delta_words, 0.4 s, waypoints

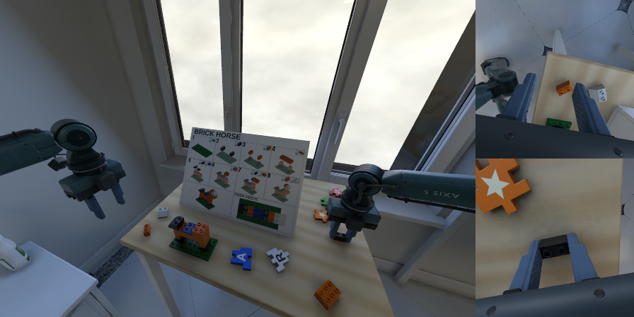R 309 432 311, 1 100 0, 95 0 -30, 31. L -351 325 322, 0 100 -1, 33 1 94, 46. Base. Camera 448, 0 48 88, 100 0 0

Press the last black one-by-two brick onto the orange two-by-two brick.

R left 9 up 27 near 5 ccw 2 close 31 B500500500
